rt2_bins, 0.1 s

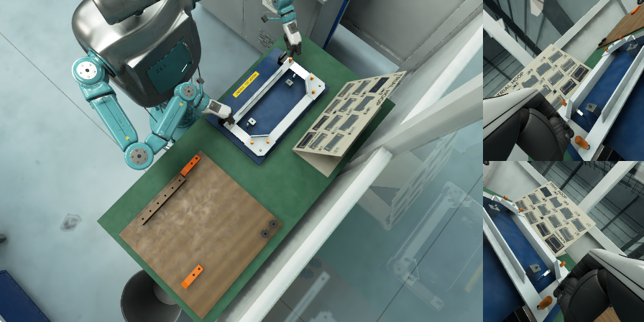R 434 10 104, 27 10 -96, 90 32 29, 0, tips 21 44 80, 18 47 124, 6 44 75. L 437 417 104, 27 -10 -96, -90 33 -29, 0, tips 21 -44 80, 18 -45 123, 6 -43 75. Base. Camera 757 -278 1201, -15 17 -97, 75 66 0

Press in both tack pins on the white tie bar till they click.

0 128 128 126 128 128 128 255 128 128 128 128 128 128 128 128 128 127 128 127 128 128 128 255 128 128 128 128 128 128 128 128 128 128 128 128
